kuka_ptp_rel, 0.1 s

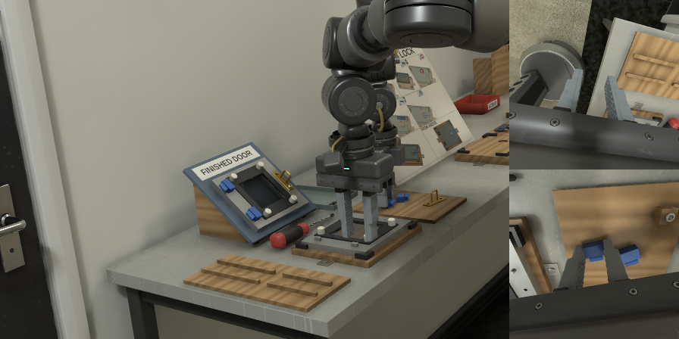R joints 97 24 -113 118 -69 -3 22, 438 -170 17, 0 0 -100, -34 -94 0, 25. L joints 116 39 -119 118 -70 12 47, 469 283 119, 0 0 -100, 87 -49 0, 31. Torso joints 736. Base. Camera 395 1465 560, 18 -95 -27, -98 -16 -11

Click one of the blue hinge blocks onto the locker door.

R: PTP_REL {A1 1.20, A2 -1.31, A3 1.16, A4 -0.39, A5 -0.71, A6 1.81, A7 6.12}
R: GRIP(0.0)
L: PTP_REL {A1 0.01, A2 0.06, A3 -0.01, A4 0.00, A5 0.00, A6 0.00, A7 -0.06}
